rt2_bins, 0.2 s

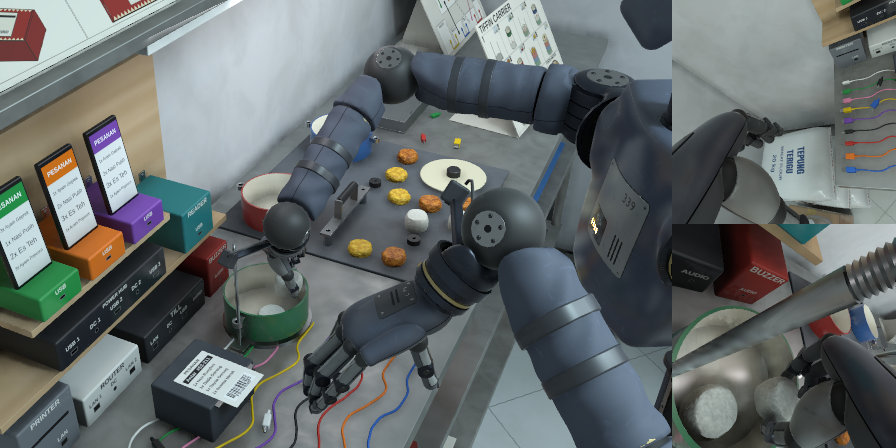R 547 -279 78, -25 -7 -97, 31 -95 -1, 27, tips 15 17 124, 15 75 125, 6 44 69, -10 40 62, -21 40 56. L 475 270 375, 0 0 -100, -100 0 0, 96, tips 15 12 123, 21 -106 124, 4 -106 125, -13 -107 122, -28 -104 102. Base. Camera 575 861 973, -8 -82 -56, -100 9 2

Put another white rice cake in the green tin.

0 128 128 110 128 128 128 222 128 128 128 128 128 128 128 128 128 128 128 128 128 128 128 128 128 128 128 128 128 0 128 128 128 128 128 128 128 128 128 128 128 128 128 128 128 128 128 128
